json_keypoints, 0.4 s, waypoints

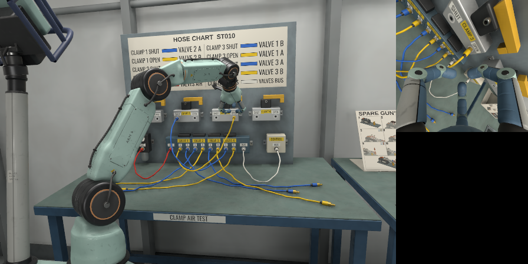R 576 -363 305, 67 -7 -73, 26 -91 33, 24, tips 0 -20 132, 17 10 133, -18 10 133. Base. Camera -706 -402 463, 97 16 -19, 15 -99 -4
{"arm": {"points": [495.0, -354.8, 393.4, 570.1, -343.6, 297.9, 581.7, -383.3, 312.5], "thumb": [0.0, -19.8, 132.1], "index": [16.9, 10.0, 132.6], "middle": [-17.6, 10.3, 132.8]}, "base": [0.0, 0.0, 0.000]}

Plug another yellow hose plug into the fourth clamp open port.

{"arm": {"points": [393.3, -411.1, 401.4, 468.3, -399.8, 305.9, 479.9, -439.5, 320.3], "index": [17.0, 10.0, 132.5], "middle": [-17.4, 10.3, 132.8]}, "base": [0.0, -1.0, 0.000]}
